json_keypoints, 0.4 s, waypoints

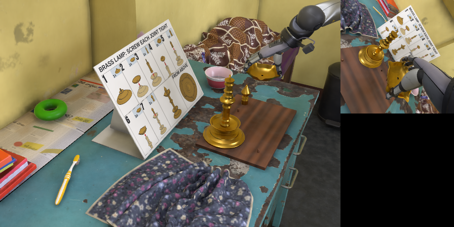R 361 -362 191, -3 2 -100, 95 -31 -4, 81, tips 2 3 105, 18 109 91, -1 103 100, -19 98 96. Base. Camera 750 629 734, -8 -83 -55, -100 9 1
{"arm": {"points": [365.1, -364.3, 310.9, 313.2, -346.2, 193.0, 408.7, -377.6, 189.1], "thumb": [1.8, 2.6, 104.9], "index": [17.7, 108.8, 91.0], "middle": [-0.8, 103.3, 100.0], "ring": [-19.4, 98.4, 95.8]}, "base": [0.0, 0.0, 0.000]}

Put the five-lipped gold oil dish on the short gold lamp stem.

{"arm": {"points": [438.4, -321.4, 375.3, 389.5, -303.1, 257.1, 480.6, -333.1, 253.7], "thumb": [-0.1, 18.1, 105.8], "index": [17.8, 108.3, 90.4], "middle": [0.8, 98.0, 102.1], "ring": [-18.7, 90.2, 98.8]}, "base": [0.0, -0.1, 0.000]}
